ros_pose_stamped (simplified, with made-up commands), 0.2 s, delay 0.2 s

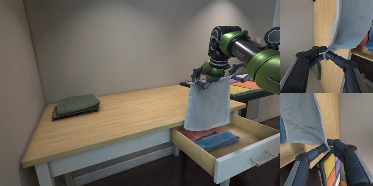R 419 -115 1037, 84 12 -52, 53 0 85, 0, tips 0 -5 142, 12 6 144, -12 7 145. L 421 117 1036, 84 -12 -53, -53 0 -85, 0, tips 0 5 141, 12 -7 144, -12 -7 144. Base. Camera -130 625 1184, 89 -37 -26, -39 -92 -5
right_pose: {position: {x: 0.4190, y: -0.1147, z: 1.0367}, orientation: {x: 0.596, y: 0.638, z: 0.382, w: 0.304}}
right_gripper: {position: 0.0000}
right_thumb: {thumb_x: 0.0000, thumb_y: -0.0045, thumb_z: 0.1417}
right_index: {index_x: 0.0115, index_y: 0.0063, index_z: 0.1442}
right_middle: {middle_x: -0.0115, middle_y: 0.0072, middle_z: 0.1448}
left_pose: {position: {x: 0.4211, y: 0.1165, z: 1.0365}, orientation: {x: -0.596, y: 0.638, z: -0.379, w: 0.307}}
left_gripper: {position: 0.0000}
left_thumb: {thumb_x: 0.0000, thumb_y: 0.0053, thumb_z: 0.1412}
left_index: {index_x: 0.0115, index_y: -0.0067, index_z: 0.1442}
left_middle: {middle_x: -0.0115, middle_y: -0.0069, middle_z: 0.1440}
base: {forward: 0.0000, left: 0.0000, turn_left: 0.000}

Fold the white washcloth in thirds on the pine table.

right_pose: {position: {x: 0.4378, y: -0.1151, z: 1.0376}, orientation: {x: 0.600, y: 0.637, z: 0.378, w: 0.302}}
right_thumb: {thumb_x: 0.0000, thumb_y: 0.0131, thumb_z: 0.1312}
right_index: {index_x: 0.0115, index_y: -0.0081, index_z: 0.1371}
right_middle: {middle_x: -0.0115, middle_y: -0.0084, middle_z: 0.1368}
left_pose: {position: {x: 0.4387, y: 0.1169, z: 1.0380}, orientation: {x: -0.596, y: 0.641, z: -0.379, w: 0.300}}
left_thumb: {thumb_x: 0.0000, thumb_y: -0.0113, thumb_z: 0.1320}
left_index: {index_x: 0.0115, index_y: 0.0075, index_z: 0.1370}
left_middle: {middle_x: -0.0115, middle_y: 0.0071, middle_z: 0.1374}
base: {forward: 0.0001, left: 0.0001, turn_left: 0.000}
